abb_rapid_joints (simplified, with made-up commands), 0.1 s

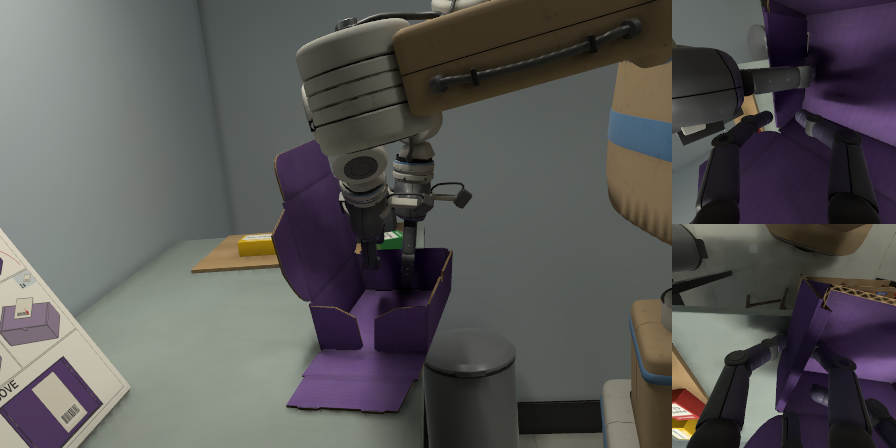R joints 98 6 -110 94 -68 -4 76, 404 -92 26, 14 3 -99, -19 98 0, 6, tips 0 -3 145, 0 19 145. L joints 83 15 -92 88 -42 -4 73, 437 -58 79, 14 -66 -74, -2 74 -67, 26, tips 0 22 146, 0 -21 147. Torso joints 443. Base. Camera 175 809 344, 34 -91 -24, -94 -32 -11
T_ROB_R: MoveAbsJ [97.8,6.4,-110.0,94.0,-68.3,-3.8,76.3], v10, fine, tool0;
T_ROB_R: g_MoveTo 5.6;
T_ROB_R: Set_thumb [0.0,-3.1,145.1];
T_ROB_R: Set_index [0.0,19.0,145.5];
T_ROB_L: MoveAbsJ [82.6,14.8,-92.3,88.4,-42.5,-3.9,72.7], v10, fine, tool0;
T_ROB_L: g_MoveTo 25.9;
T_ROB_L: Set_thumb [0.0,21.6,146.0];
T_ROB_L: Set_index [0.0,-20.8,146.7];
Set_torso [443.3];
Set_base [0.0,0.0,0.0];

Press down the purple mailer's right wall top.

T_ROB_R: MoveAbsJ [97.8,6.5,-110.0,94.1,-68.3,-3.8,76.3], v10, fine, tool0;
T_ROB_R: g_MoveTo 0.0;
T_ROB_R: Set_thumb [0.0,1.4,143.1];
T_ROB_R: Set_index [0.0,13.4,143.3];
T_ROB_L: MoveAbsJ [81.1,14.6,-93.1,86.6,-41.1,-3.0,69.9], v80, fine, tool0;
T_ROB_L: Set_thumb [0.0,22.0,146.0];
T_ROB_L: Set_index [0.0,-20.6,146.7];
